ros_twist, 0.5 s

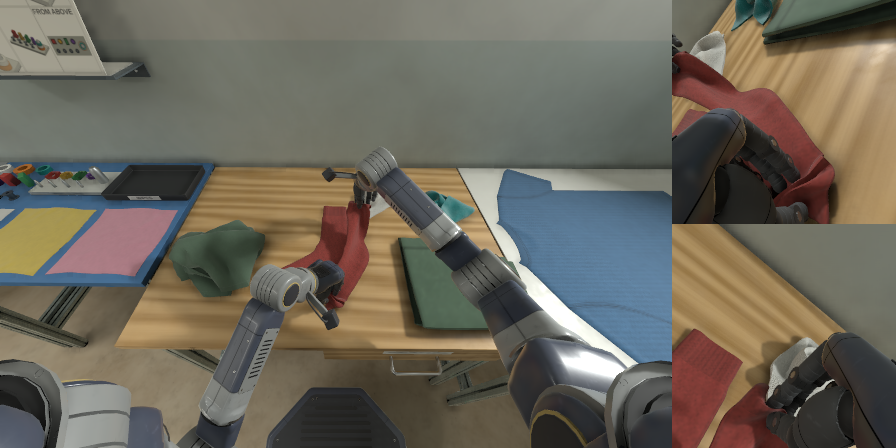R 643 -70 217, 0 0 -100, 100 -1 0, 0, tips 14 37 124, 21 49 125, 5 49 124, -12 47 122, -28 49 109. L 386 12 136, 4 -4 -100, -76 65 -5, 16, tips 15 -23 125, 21 -54 126, 4 -53 125, -13 -51 122, -28 -56 110. Base. Head 0 49. Camera 110 0 727, 66 0 -75, 0 -100 0

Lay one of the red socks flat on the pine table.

right_twist: {linear: {x: 0.000, y: 0.000, z: 0.000}, angular: {x: 0.00, y: 0.00, z: 0.00}}
right_gripper: {position: 0.000}
right_thumb: {thumb_x: 0.000, thumb_y: 0.000, thumb_z: 0.000}
right_index: {index_x: 0.000, index_y: 0.000, index_z: 0.000}
right_middle: {middle_x: 0.000, middle_y: 0.000, middle_z: 0.000}
right_ring: {ring_x: 0.000, ring_y: 0.000, ring_z: 0.000}
right_little: {little_x: 0.000, little_y: 0.000, little_z: 0.000}
left_twist: {linear: {x: 0.000, y: 0.000, z: 0.000}, angular: {x: 0.00, y: 0.00, z: 0.00}}
left_gripper: {position: 0.000}
left_thumb: {thumb_x: 0.001, thumb_y: -0.020, thumb_z: 0.000}
left_index: {index_x: 0.000, index_y: 0.009, index_z: -0.001}
left_middle: {middle_x: 0.000, middle_y: 0.008, middle_z: 0.001}
left_ring: {ring_x: 0.000, ring_y: 0.003, ring_z: 0.000}
left_little: {little_x: 0.002, little_y: 0.009, little_z: 0.000}
cmd_vel: {linear: {x: 0.000, y: 0.000}, angular: {z: 0.000}}
head: {pan: 0.00, tilt: 0.00}
